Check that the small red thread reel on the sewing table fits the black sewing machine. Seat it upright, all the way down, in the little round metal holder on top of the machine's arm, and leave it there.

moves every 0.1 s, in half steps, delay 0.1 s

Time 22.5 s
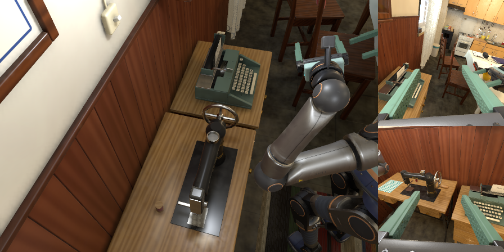C554 R628660439406532489494515599080e719698473 L578626406518520596594469489080e547682338

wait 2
L498500504
L495500506498498499500
L488502510496496498500e499492502
L484502514495494497500e498488499
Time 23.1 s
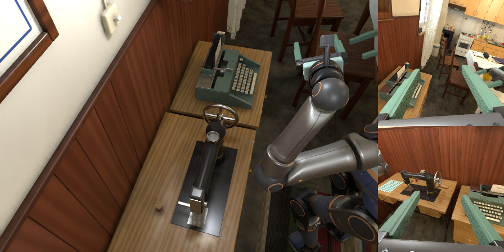C554 R628660439406532489494515599080e719698473 L577627407517521596594469490080e547681338

L482502518493492496500e497484496
L476504521491490495500e497482496
L470504523491486495500e497480501
L464506527488484496500e496480500
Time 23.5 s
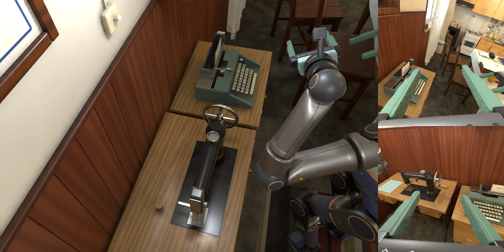C554 R628660439406532489494515599080e719698473 L572627411512526596594466498080e546678337

L459510528488482496500e497476496
L451512526487480495500e497478492
L444516525487478495500e499478488
L436518524486474493500e499478488
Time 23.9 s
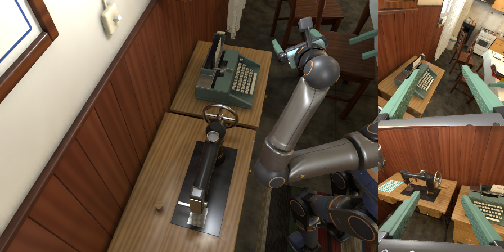C554 R628660439406532489494515599080e719698473 L563629417500535594592463514080e545674337

L429522520486470493500e500476491
L423526515485468494500e501476485
L413530507484464496500e503474481
Re503500499 L407532497485462494500e504476479
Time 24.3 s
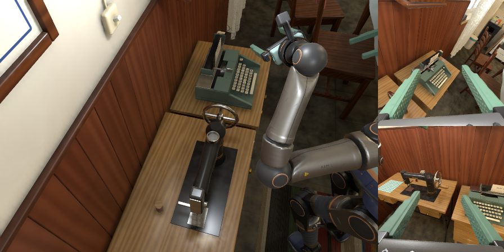C554 R628660439406532489494515599080e719698473 L547634421481546587584462538080e546668334

Re499500502 L403536488485460494500e505480478
L397540477485458494500e508486480
Re499498502 L394544466484456496500e507484477
L393548454484456496500e511486474
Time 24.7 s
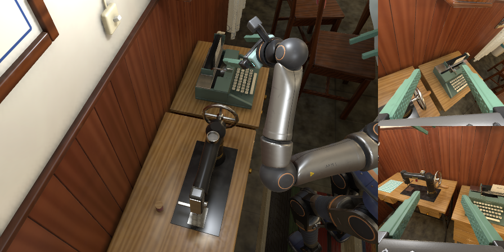C554 R628660439406532489494515599080e719698473 L526642418459556572567465565080e547664330

L393550441486454497500e511492474
L396554431486454497500e511496474
L402554423486454497500e513498475
L410556413486456497500e509500478
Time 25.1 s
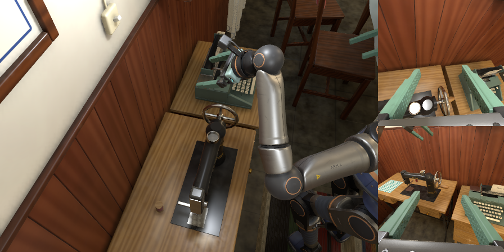C554 R628660439406532489494515599080e719697473 L503653406440564548540472587080e549662324

L419556409487458495500e510502476
L427558406487458495500e509502478
L436556406486460497500e511502479
L445556405486464497500e510504476
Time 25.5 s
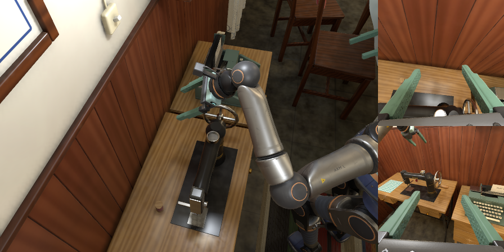C554 R628660439406532489494515599080e719697473 L485666386431570521510480598080e551662319

Re498500499 L454554409487468498500e509514482
L461554413487470498500e508514484
L462558407486466497500e508516484
Re500500500 L472558414487470495500e506518488
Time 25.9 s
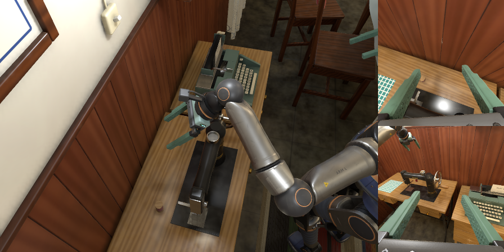C554 R628660439406532489494515599080e719697473 L476676368430571499487489599080e553664315

L481546432488478496500e505512489
L488536444492482498500e506508492
L491534453492486498500e506508492
L492526462494488499500e505508496
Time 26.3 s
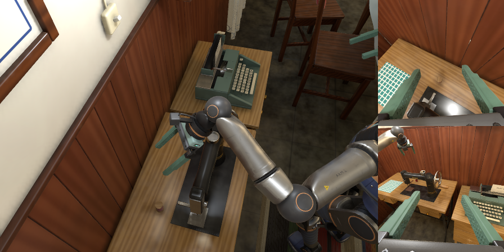C554 R628660439406532489494515599080e719698473 L471686353433572482471497596080e554666312

L496518473496492498500e504506497
L499510484498494499500e503504499
L499504493e500502500
L499502497
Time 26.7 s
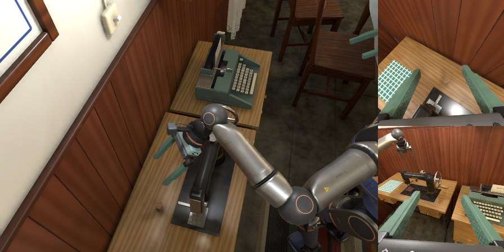C554 R628660439406532489494515599080e719697473 L470689348435572476465499594080e555668311

hold
hold
L493518501501496498496
L483540498503490495492
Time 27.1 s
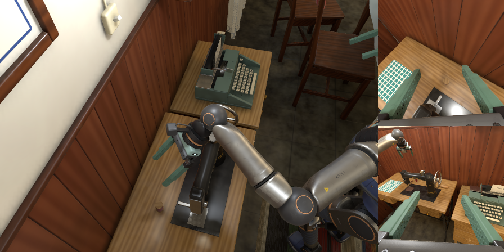C554 R628660439406532489494515599080e719698473 L470689348435572476465499594080e555668311

L474560498505480491500
L472572497505474489496
L474576498508472488500
L477576497508470488496
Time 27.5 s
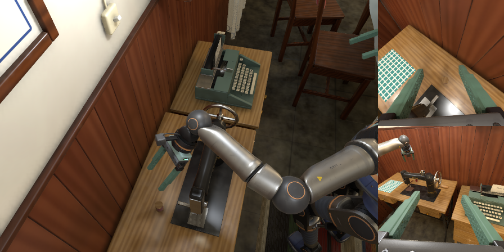C554 R628660439406532489494515599080e719697473 L465703347445577469451499587068e552665317

L479576496508470488500
L480578499508470488497
L481586497507474490500
L480590499506480492496
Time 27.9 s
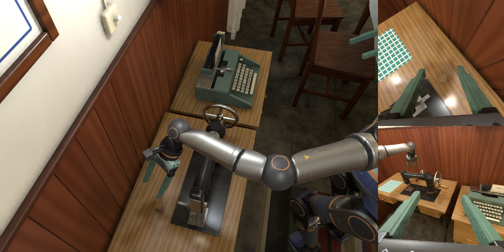C554 R628660439406532489494515599080e719697473 L460720347460584463433500574061e546663331

L483588498
L485582499502498501496
L490566497
L495546497500500500500
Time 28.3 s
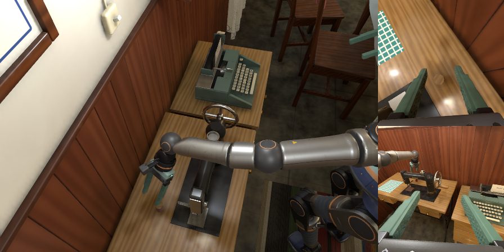C554 R628660439406532489494515599080e719697473 L457740347465586463428500569053e544670345

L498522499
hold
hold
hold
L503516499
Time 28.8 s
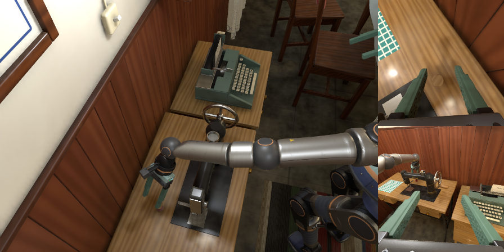C554 R628660439406532489494515599080e719697473 L457744347465586463428500569053e544674350

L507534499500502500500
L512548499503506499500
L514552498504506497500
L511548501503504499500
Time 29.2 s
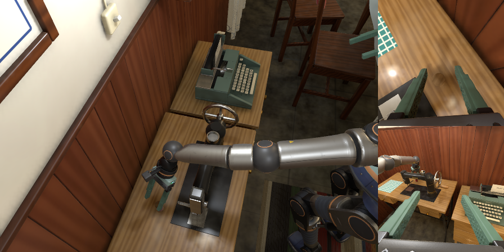C554 R628660439406532489494515599080e719697473 L458750347464586464429500571053e544676348

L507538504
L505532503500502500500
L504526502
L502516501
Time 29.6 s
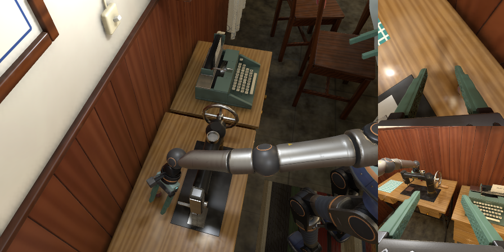C554 R628660439406532489494515599080e719697473 L460759347464587466431500572053e545680349

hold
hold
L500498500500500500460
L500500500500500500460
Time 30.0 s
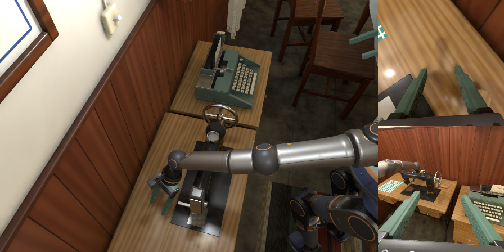C554 R628660439406532489494515599080e719697473 L461762347464587466431500572053e545682350

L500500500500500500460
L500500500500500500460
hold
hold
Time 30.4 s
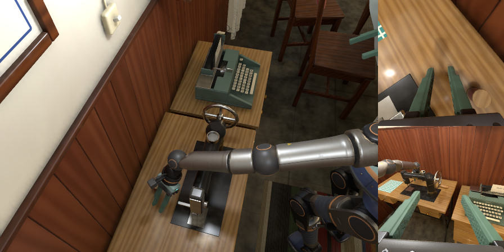C554 R628660439406532489494515599080e719697473 L461761347464587466431500572022e545681350

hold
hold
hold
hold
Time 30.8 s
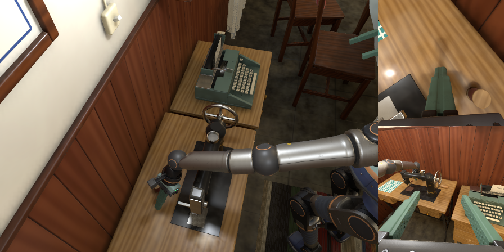C554 R628660439406532489494515599080e719697473 L461761347464587466431500572000e545681350

L498480504501502498540
L498460508501506498540e495460475
L498446517501516498540
L497444528501526498540
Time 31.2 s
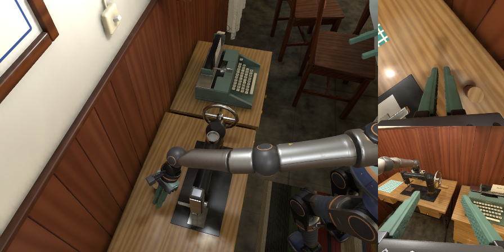C554 R628660439406532489494515599080e719697473 L460756348464587467433500575015e545677347

L493456539501530498537
L491474549501530498500
L488492559501530498500
L490508560501528498500
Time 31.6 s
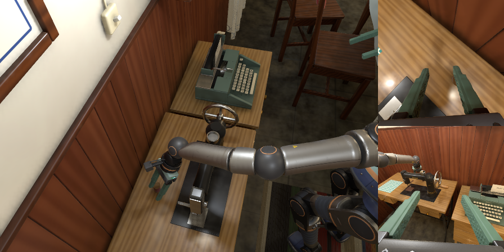C554 R628660439406532489494515599080e719698473 L459747357458588477451500587051e544671341

L492528547501522498500
L493544530500512500500
L496548516500506500500
L499542506
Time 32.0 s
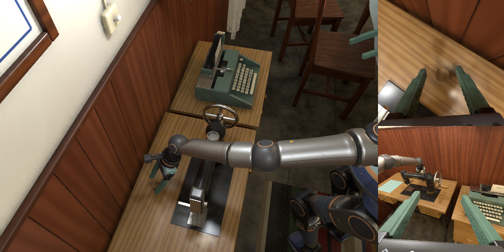C554 R628660439406532489494515599080e719697473 L457754367457588483464500593056e544675349

L500536500
L500530500
L500518500
L500506500
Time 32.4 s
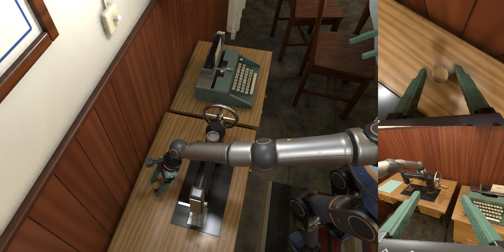C554 R628660439406532489494515599080e719697473 L457761367457589483464500593056e545681354

hold
L500500500500500500460
L500500500500500500460
L500500500500500500460
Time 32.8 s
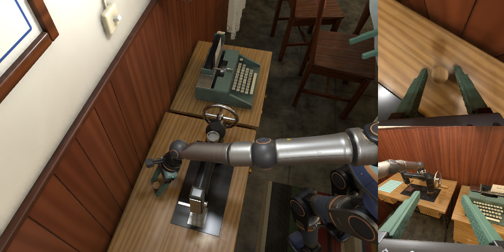C554 R628660439406532489494515599080e719697473 L457762367457589483464500593047e546682355

L500500500500500500460
L500500500500500500466
hold
hold
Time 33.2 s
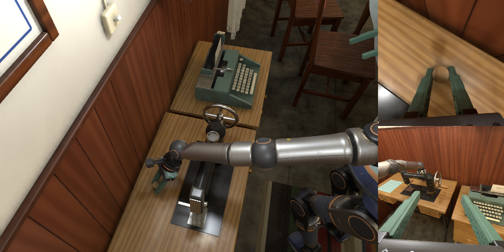C554 R628660439406532489494515599080e719697473 L457762367457589483464500593028e546682355

hold
L502478501
L504454505
L514432512500506500500
L527420527500516500500
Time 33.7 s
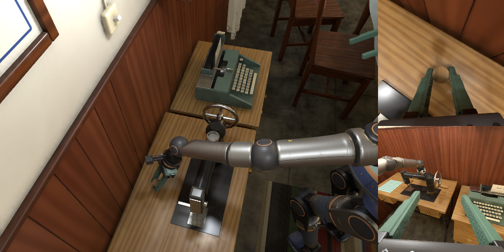C554 R628660439406532489494515599080e719697473 L458755368456588483465500594028e545677351

L536414534501522498500
L542416542501526498500
L546418546501530498500
L548418547501532498500
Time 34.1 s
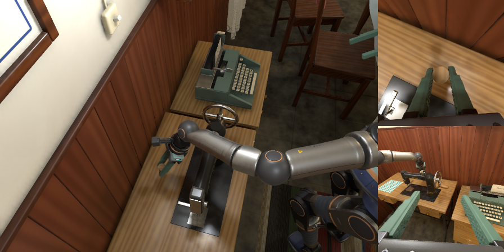C554 R628660439406532489494515599080e719698473 L466736375454588492481500598028e545667336

L549418545500534500500
L551420544498534499500
L557422543499534497500
L560424542501534498500
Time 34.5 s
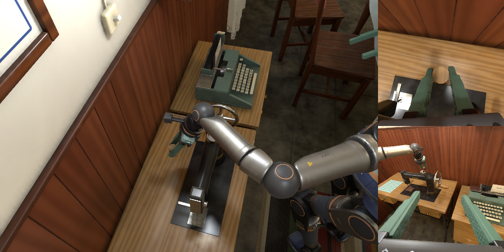C554 R628660439406532489494515599080e719698473 L477718384453588503506500600028e548664326

L563426539501532498500
L568432535501528498500
L572446526501522498500
L571460516500518500500
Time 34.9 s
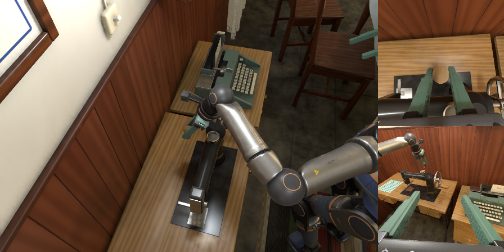C554 R628660439406532489494515599080e719697473 L491703392455588514528500596028e550664321

L561478509498510499500
L545492500499504497500
L525500499
hold
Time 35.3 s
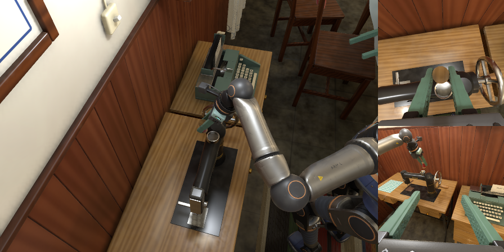C554 R628660439406532489494515599080e719697473 L503698393456588516535500594028e551664318

hold
L500500500
L504500497
L517500493
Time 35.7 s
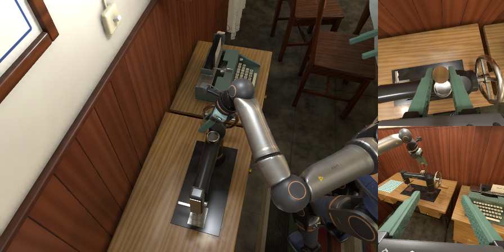C554 R628660439406532489494515599080e719697473 L503699393457589516535500594028e552664317

L530502490
L532506490
L525508490
L514510494
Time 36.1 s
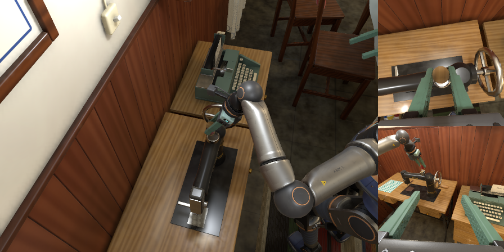C554 R628660439406532489494515599080e719697473 L509699391456588516535500594028e553665314

L506512496
L503516499
L500518500
L500518500
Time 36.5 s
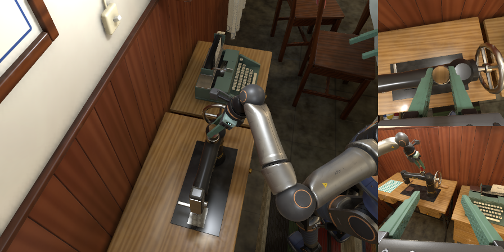C554 R628660439406532489494515599080e719697473 L510702390457589516535500594028e554666313

L500518500
L500518500
L500516500
L500510500
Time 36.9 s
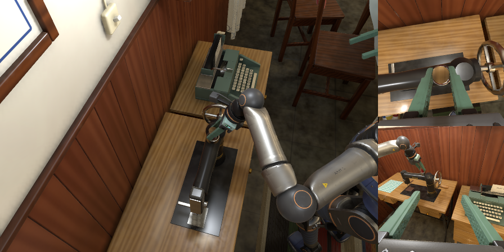C554 R628660439406532489494515599080e719697473 L510706390457589516535500594028e554666312

hold
hold
L500502500500500500521
hold
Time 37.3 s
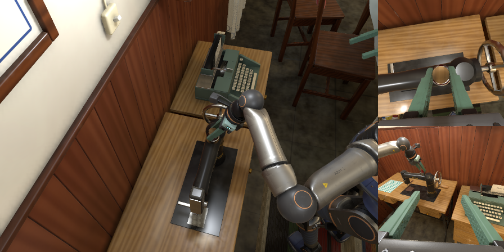C554 R628660439406532489494515599080e719697473 L510707390456589516535500594028e555666312

hold
hold
hold
hold
L505492498500500500506
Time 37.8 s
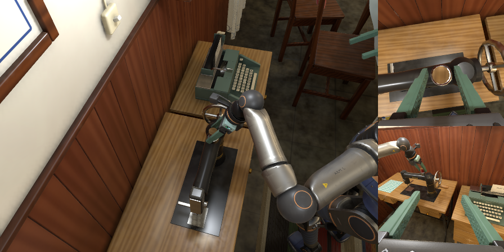C554 R628660439406532489494515599080e719697473 L510707390457589516535500594049e555666312

L517480493
L533462488500500500511
L546448485
L551440483500500500506
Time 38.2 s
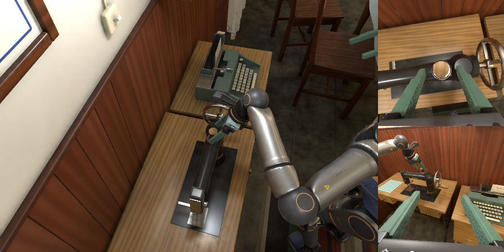C554 R628660439406532489494515599080e719697473 L514703389456588516535500594061e555666311

L549438483
L544446484501500498505
L532460490
L519476494
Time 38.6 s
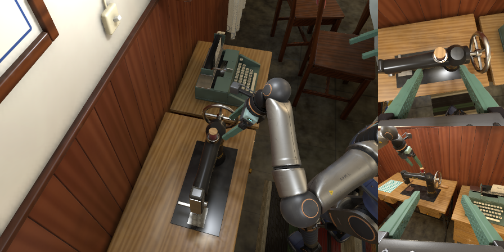C554 R628660439406532489494515599080e719697473 L524690385456588517535500594072e556666309

hold
hold
hold
L500500500
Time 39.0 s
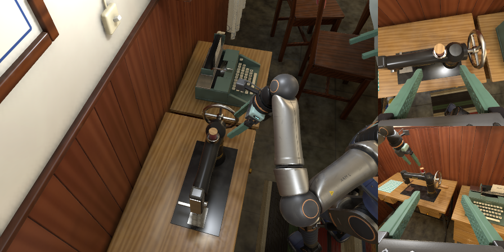C554 R628660439406532489494515599080e719697473 L527687384456588517535499594072e556666310

hold
hold
hold
hold
